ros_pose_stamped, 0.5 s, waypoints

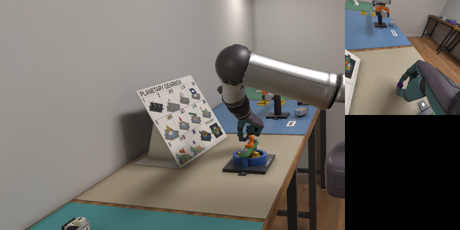R 541 -309 50, 37 -21 -91, -50 -87 0, 6, tips 15 30 125, 16 59 126, 6 44 68, -9 41 59, -21 41 54. Camera -91 1127 467, 54 -82 -20, -84 -53 -8
pose: {position: {x: 0.5409, y: -0.3094, z: 0.0499}, orientation: {x: 0.943, y: -0.252, z: 0.209, w: 0.056}}
gripper: {position: 0.0063}
thumb: {thumb_x: 0.0151, thumb_y: 0.0302, thumb_z: 0.1250}
index: {index_x: 0.0157, index_y: 0.0592, index_z: 0.1258}
middle: {middle_x: 0.0064, middle_y: 0.0438, middle_z: 0.0675}
ring: {ring_x: -0.0094, ring_y: 0.0410, ring_z: 0.0594}
little: {little_x: -0.0211, little_y: 0.0406, little_z: 0.0538}

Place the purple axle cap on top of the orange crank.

pose: {position: {x: 0.5020, y: -0.2393, z: 0.1169}, orientation: {x: 0.950, y: -0.219, z: 0.215, w: 0.048}}
gripper: {position: 0.0000}
thumb: {thumb_x: 0.0160, thumb_y: 0.0372, thumb_z: 0.1230}
index: {index_x: 0.0165, index_y: 0.0529, index_z: 0.1237}
middle: {middle_x: 0.0064, middle_y: 0.0438, middle_z: 0.0676}
ring: {ring_x: -0.0104, ring_y: 0.0410, ring_z: 0.0604}
little: {little_x: -0.0208, little_y: 0.0397, little_z: 0.0539}
